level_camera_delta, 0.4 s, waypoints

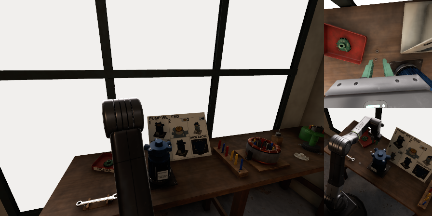R -177 476 678, 0 100 0, 97 0 23, 27. Base. Camera 1350, 0 30 95, 100 0 0

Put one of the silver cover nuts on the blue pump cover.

R496601503501499500500
